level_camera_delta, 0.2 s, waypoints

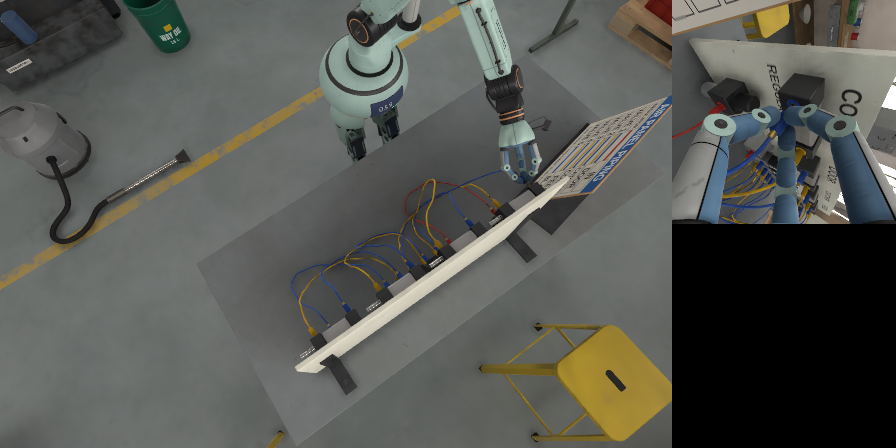R 425 986 505, 25 54 -80, -35 -72 -60, 8, tips 0 -13 146, 9 4 146, -10 9 146. Base. Camera 2083, -8 93 36, 100 8 0

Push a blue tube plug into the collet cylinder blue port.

R500500498500498500492t500507496i494498498m508492495 B500500500
